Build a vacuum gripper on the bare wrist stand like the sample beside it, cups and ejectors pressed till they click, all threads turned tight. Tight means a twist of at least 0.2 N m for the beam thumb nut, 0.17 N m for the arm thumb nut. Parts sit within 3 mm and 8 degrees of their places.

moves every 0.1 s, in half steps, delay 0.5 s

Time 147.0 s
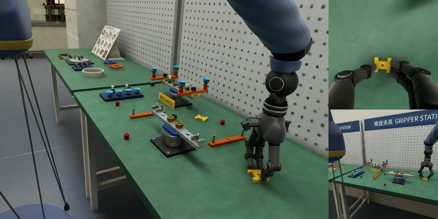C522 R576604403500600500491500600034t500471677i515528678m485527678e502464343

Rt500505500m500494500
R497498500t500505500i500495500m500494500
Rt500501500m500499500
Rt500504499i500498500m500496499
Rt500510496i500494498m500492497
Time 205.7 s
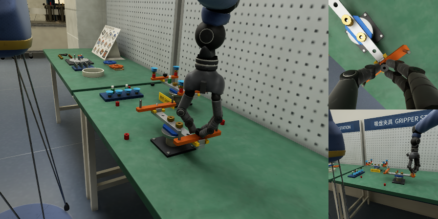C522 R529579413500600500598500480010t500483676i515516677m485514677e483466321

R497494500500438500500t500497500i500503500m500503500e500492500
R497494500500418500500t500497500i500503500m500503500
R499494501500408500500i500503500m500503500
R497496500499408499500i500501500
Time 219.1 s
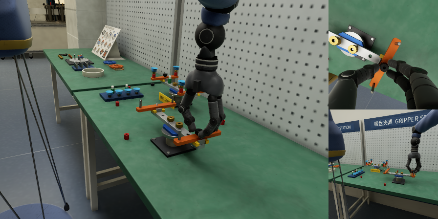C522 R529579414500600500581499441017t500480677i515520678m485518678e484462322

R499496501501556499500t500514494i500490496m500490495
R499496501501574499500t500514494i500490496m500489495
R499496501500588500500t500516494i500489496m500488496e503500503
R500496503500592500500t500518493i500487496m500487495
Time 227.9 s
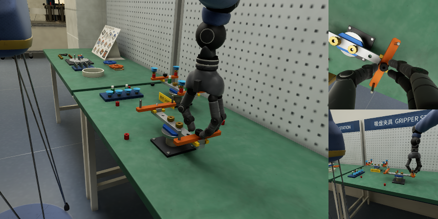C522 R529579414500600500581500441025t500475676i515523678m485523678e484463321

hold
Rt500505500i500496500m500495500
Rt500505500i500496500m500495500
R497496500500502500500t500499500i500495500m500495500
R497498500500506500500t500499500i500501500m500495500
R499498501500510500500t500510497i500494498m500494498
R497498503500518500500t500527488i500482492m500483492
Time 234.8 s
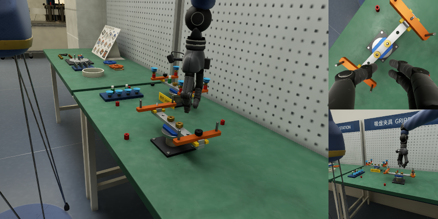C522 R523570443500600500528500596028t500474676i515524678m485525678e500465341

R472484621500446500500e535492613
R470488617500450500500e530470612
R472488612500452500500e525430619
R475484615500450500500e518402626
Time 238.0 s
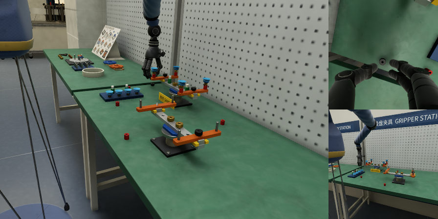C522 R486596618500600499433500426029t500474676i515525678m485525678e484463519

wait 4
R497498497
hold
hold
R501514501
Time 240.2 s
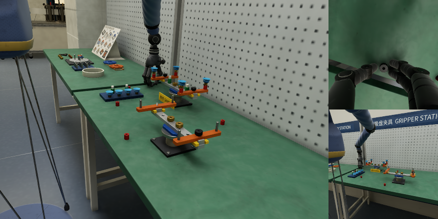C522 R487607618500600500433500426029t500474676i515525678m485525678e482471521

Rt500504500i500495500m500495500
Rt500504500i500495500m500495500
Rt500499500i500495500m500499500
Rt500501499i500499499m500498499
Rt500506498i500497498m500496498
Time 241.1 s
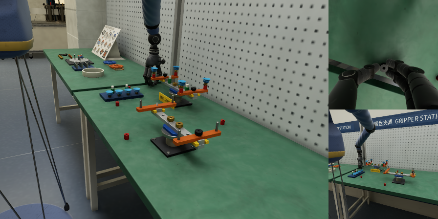C522 R487607618500600500433500426015t500479677i515516679m485517678e482471521

Rt500506498
Ri500494498
hold
R497494497m500494498
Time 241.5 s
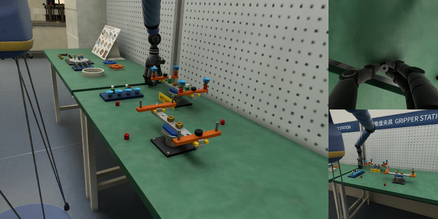C522 R487607619500600500433500426013t500481676i515516678m485517678e482471521

R499474496t500507497
R499450490500498500500
R499430470500488500500
R501418449500478500500i500494498
R504408429499472501500t500508498i500493498
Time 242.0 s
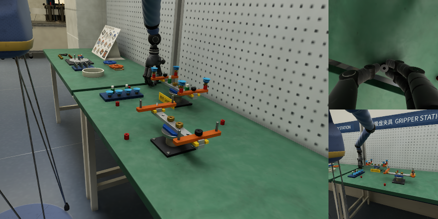C522 R487607619501600500433500426012t500481676i515516678m485516678e482471521

R503404422499468501500t500508497i500493497m500493498e553410431
R503402419499466501500e547408428
R502402418497466503500e538412430
R502410412497464503500
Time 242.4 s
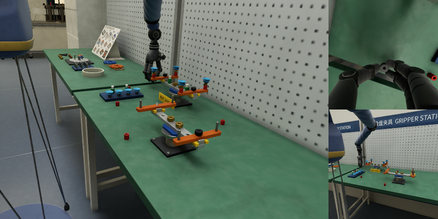C522 R487598616501600500435500424012t500481676i515516678m485516678e487463517

R504426402499458501500
R505456390499454501500
R507484380496450501500
R506498376496448501500
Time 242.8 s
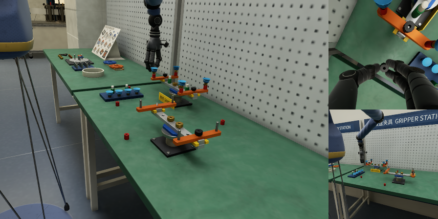C522 R488578599501600501455501411012t500482676i515516678m485516678e499443501

R504500377497448500500e528466407
R504504377499448501500e522468410
R506506376499448501500e521474406
R506506376497448500500e519482404
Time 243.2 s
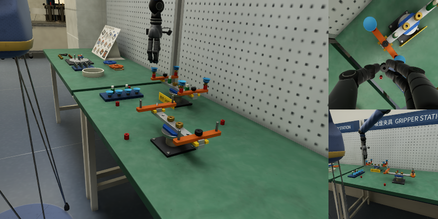C522 R489562578501600501484501401012t500482676i515516678m485516678e507427481

R506506376497448500500e516486404
R504508377497448500500e514488401
R506506376497448500500e509488400
R506506376497448500500e505490398
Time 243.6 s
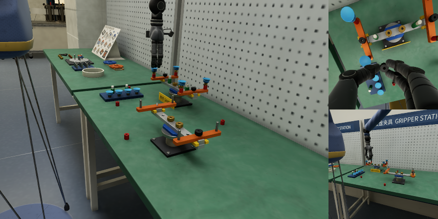C522 R491563551501600501523501403012t500482676i515516678m485516678e513418461

R504506377499448501500e501492394
R504506377497448500500
R506506378497450500500
R504506386497452500500
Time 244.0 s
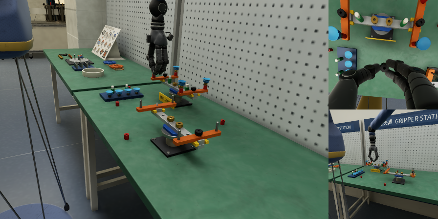C522 R493565523501600501559500419012t500482676i515516678m485516678e517414439

R502506398497458500500
R501504419497466500500e493530399
R500504442497474500500e497554407
R499508467497486500500e502554435
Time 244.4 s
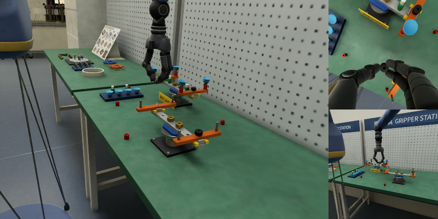C522 R494567496501600501586500449012t500482676i515516678m485516678e517411415

R500512492e505542473
R499512501e506534489
R497508503e503530486
R496504501e503528480
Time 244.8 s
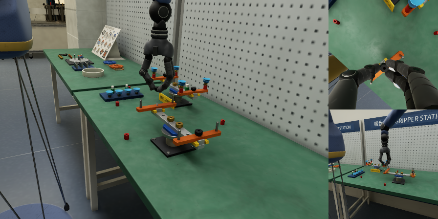C522 R496568474500600501598500478012t500482676i515516678m485516678e515414391

Re502528479
Re500526480
hold
Re500514489
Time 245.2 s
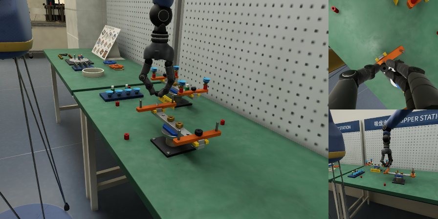C522 R496571469500600500599500484012t500482676i515516678m485516678e516424383

R497498503
hold
hold
hold
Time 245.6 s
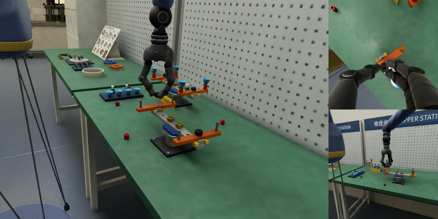C522 R496572469500600500599500484012t500482676i515516678m485516678e516429380

hold
hold
hold
R497496503
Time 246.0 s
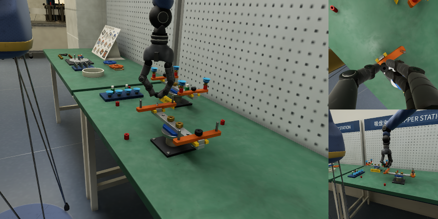C522 R496572469500600500599500484012t500482676i515516678m485516678e516430380

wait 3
R497510500e502528487
R496522498500500497500e503552483
R497526497e503552489
R497520500499500499500e503544489
R497514503e502536487
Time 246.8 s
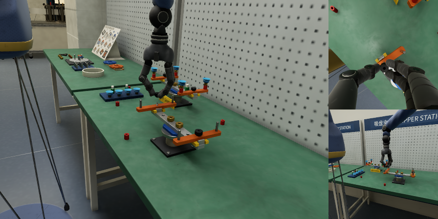C522 R496572470500600500599500484012t500482676i515516678m485516678e516430380

R494514500e500532489
R497508500e499520487
R497504500501502499500
R496502501501508499500
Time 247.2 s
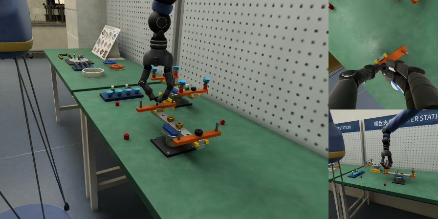C522 R496576469501600499599499484012t500482676i515516678m485516678e517438378

R497502503500518500500
R497500503500536500500
R497500503500556500500
R497502503500576500500i500495498e501506499
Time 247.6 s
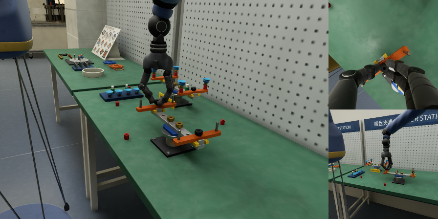C522 R496579469501600499599498484011t500482676i515515677m485516678e518444378

R499500501500590500500
R499500501500596500500
R499500501500598500500e498516486
R499500501501598499500
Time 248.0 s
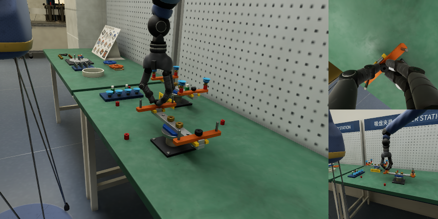C522 R496579469502600499593498464011t500482676i515515677m485516678e518445377

R499500501501598499500e497512491
R500500500501600501500
R500500500501600501500e495512486
R499500499500598500500
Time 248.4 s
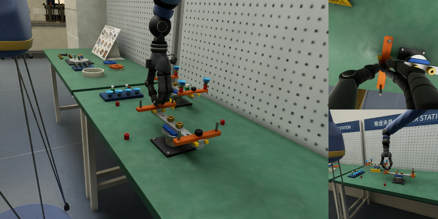C522 R496579470500600498551498414011t500482676i515516677m485516678e518446378

R497500500500596500500
R497500500500592500500e497506489
R496500498500588500500e497492489
R496500498501592499500
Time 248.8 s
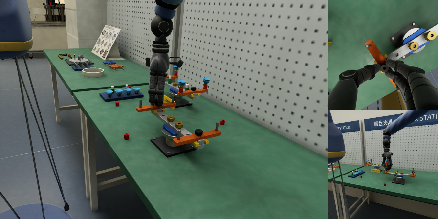C522 R497579470499600499480498402011t500482676i515516677m485516678e517448376

R496500498500596500500e495508480
R496500498500596500500
R496500498500596500500e496512487
R496500498500596500500
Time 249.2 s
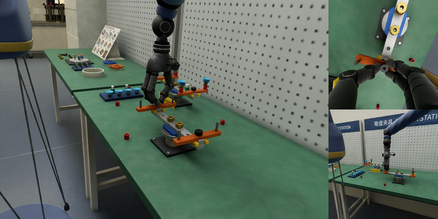C522 R497579470498600499421498438011t500482676i515516677m485516678e517450374

R493500498500594500500e495514483
R493500498501594499500e495510486
R494498500501594499500
R494500500501594501500i500496499
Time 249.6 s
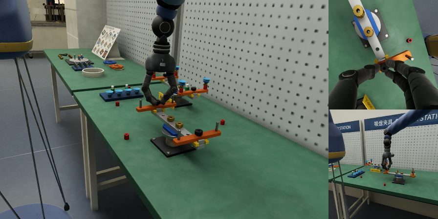C522 R497579469499600500400499505011t500481676i515515677m485515678e516450372

R494500500501594501500e496510490
R493500501500594500500
R493500501500592500500
R493498501501592499500
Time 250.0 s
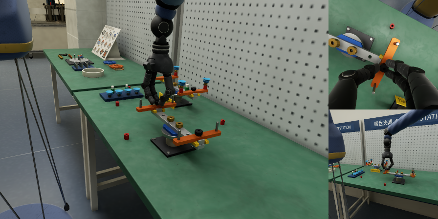C522 R497579469500600501428499569012t500481676i515515677m485515678e516452370

R493498501501594499500e499506499
R494500503501594501500
R494498503501594501500e500506500
R494498503500586500500
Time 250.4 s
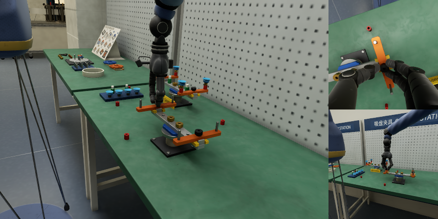C522 R497580468501600501491499600011t500481676i515515677m485515678e515454370

R496500504500570500500
R496498504500548500500
R496498501501524499500
hold
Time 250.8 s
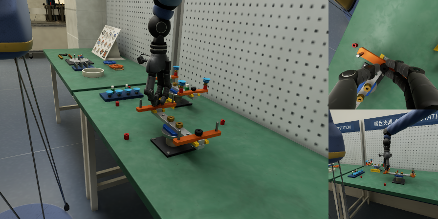C522 R496580468501600501558498582011t500481676i515515677m485516678e515456370

Ri500496499m500493497
hold
R497498503499496501500t500504499i500497500m500496499
R499498501498494504500t500501500i500499500m500499500
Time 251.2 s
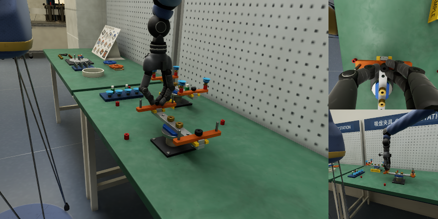C522 R496579469502600500588498547011t500481676i515515677m485516678e516457371

R499498501498486504500t500499500i500501500m500501500e499496496
R497498500499472501500t500497500i500503500m500503500
R497498500500450500500t500497500i500504500m500504500
R500496500500426500500e497494494
R500492500500410500500t500500499
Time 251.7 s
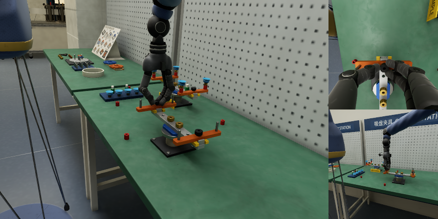C522 R496579469502600500588498547012t500481676i515516677m485516678e516457371

R500492500500406500500t500499500i500502500m500503500
R499496499499406499500i500502500e499492499
R499496501499404499500
R498496504499404501500t500499501
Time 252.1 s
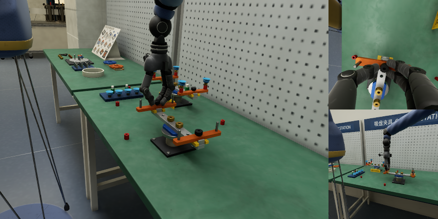C522 R496580469500600500576500565018t500478676i515518678m485519678e516457370

R499496501499406501500i500501500e499492496
R499496501500406500500
R499496501499404499500e500494500
R499496501499404499500
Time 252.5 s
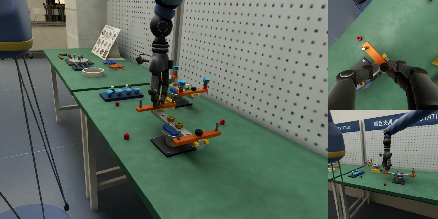C522 R497579468500600500517500599021t500477676i515521678m485522678e516454371

R498498504500406500500e500490500
R497498503500406500500
R497496503499404499500
R496498501499404499500e500492500
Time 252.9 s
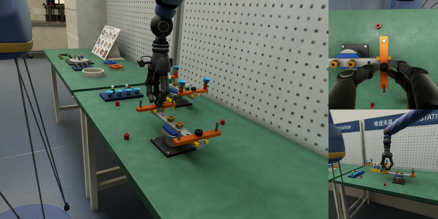C522 R497579469500600500447500585024t500476677i515522678m485523678e516453371

R497496503500406500500
R497496503500406500500
R496496501500404500500e499494501
R496498501499404499500
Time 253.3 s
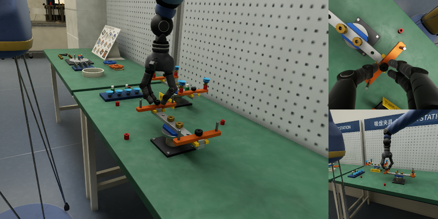C522 R497579469500600500404500529024t500476677i515522678m485523678e516450372

R497496503499404499500
R496496501500406500500e497494497
R496496501500406500500
R496498501500406500500
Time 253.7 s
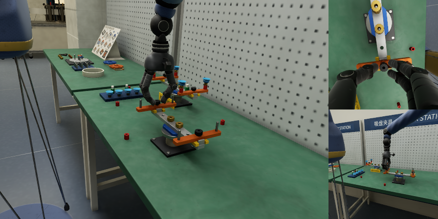C522 R497579469500600500409500458024t500476677i515522678m485523678e517449373

R497498500500404500500e497494497
R496496498499404499500
R496496501499404499500
R494498500499406501500e500492500
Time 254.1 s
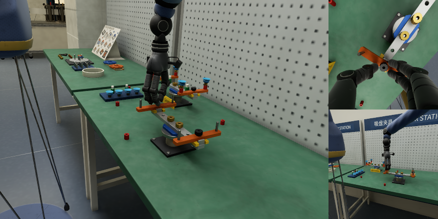C522 R497578469500600500460500408024t500476677i515522678m485523678e517447375

R494498500499406501500
R497498500500406500500
R497500500499404499500e499498496
R497500500499414499500
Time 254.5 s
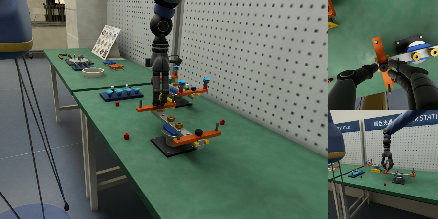C522 R497578469500600500531500405024t500476677i515522678m485523678e517445375

R497498500500430500500e497494497
R497498500500454500500
R497498500500480500500
hold
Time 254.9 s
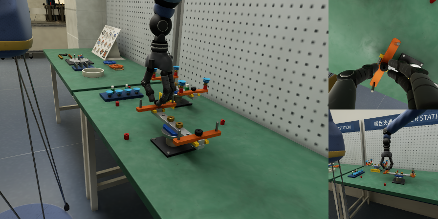C522 R496579469500600500586500449024t500476677i515522678m485523678e517443376

hold
hold
Rt500505500i500496500m500495500
R494496500
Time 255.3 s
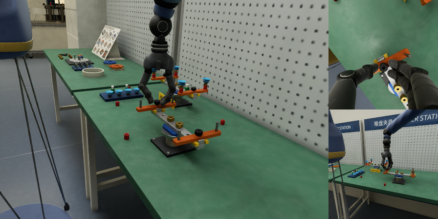C522 R496579469500600500600500499024t500476677i515522678m485523678e517442377

Rt500505500i500496500m500495500
R497498500500502500500t500501500i500496500m500495500
Rt500499500i500501500m500495500
R499498501500504500500i500501500m500495500
R496498501500510500500t500505498i500497499m500498499
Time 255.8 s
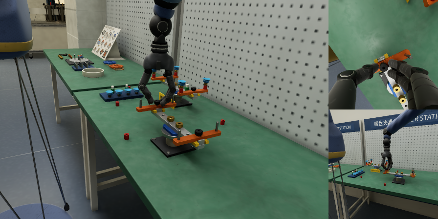C522 R496579469500600500600500501022t500477677i515522678m485522678e517442377

R496498501500518500500t500511496i500492498m500494497
R497496503500538500500
R497496503500558500500t500511496i500492497m500493497e499506496
R498496504500574500500t500513495i500490497m500492497
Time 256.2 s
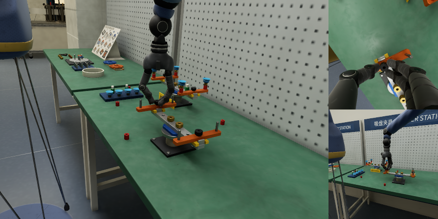C522 R496579469500600500600500500015t500480677i515518678m485516678e517442376

R498496504501586499500t500514494i500489496m500491496e499506496
R500496503501594499500t500516493i500488495m500490496
R500496503500594500500t500518493i500486495m500489496
R500496503500592500500t500519492
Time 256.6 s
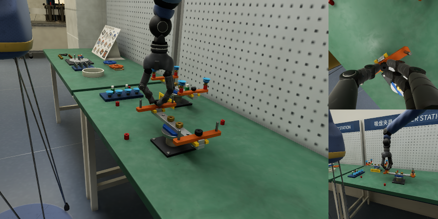C522 R496579469500600500599500483011t500482676i515518678m485514677e517443376

R501496501500592500500i500486495e497510491
R501496501500594500500t500518492
R500496500500594497500e499508496
R501496499500596497500
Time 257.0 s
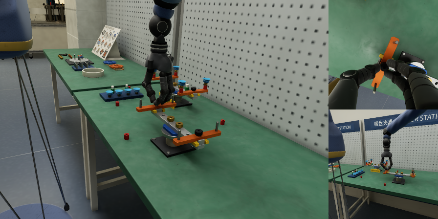C522 R496579469500600500570500429010t500482676i515517678m485512677e517444376

R501496499500598500500e497510491
R500496497500598500500
R500496497500596500500e496512487
R500496497500598500500
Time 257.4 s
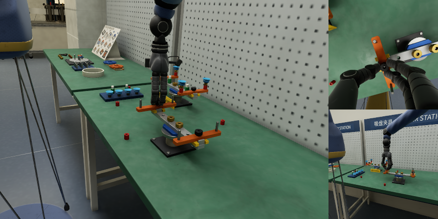C522 R496579470499600500507500400009t500483676i515517678m485512677e517446375

R499496496501598499500e495510486
R499496496501596499500
R497496494500596500500e496508490
R496496496500594500500
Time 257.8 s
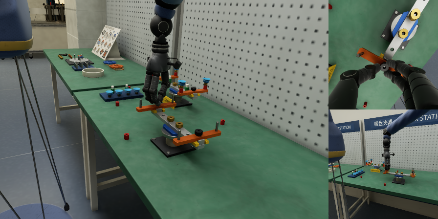C522 R497579470500600500438500421009t500483676i515517678m485512677e517448375

R496496496500592500500
R496496496500594500500e497508494
R494496497500594500500
R494498497500592500500
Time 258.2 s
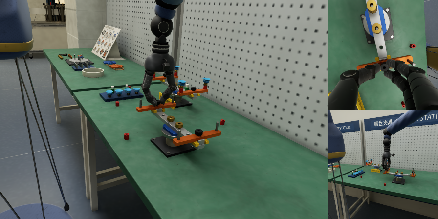C522 R497579470500600501402500483009t500483676i515517678m485512677e516450373

R493496496500594500500i500485494m500490496e496510490
R493496498500594500500e497504491
R493498498500592500500
R493496498500592500500
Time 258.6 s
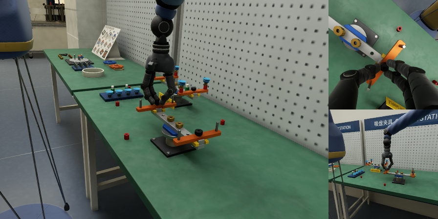C522 R498579469500600500414500552009t500483676i515517678m485512677e516452372

R492496500500594500500e497508494
R493498501500594500500
R493496501501592501500
R493496501501592501500e496506493
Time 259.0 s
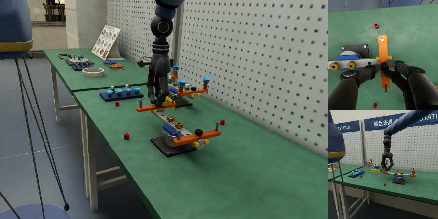C522 R497579468500600500469500595009t500483676i515517678m485512677e516453371

R494498503500588500500
R494496503500572500500
R494496503500552500500
R497498503500526500500
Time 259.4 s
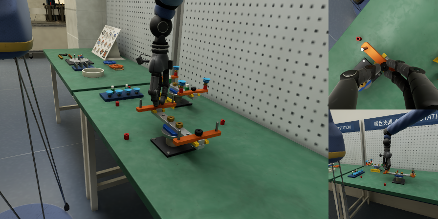C522 R497579468500600500538500592009t500483676i515517678m485512677e516455371

R497496503
hold
hold
R497496503500496500500t500511496i500490497m500494498
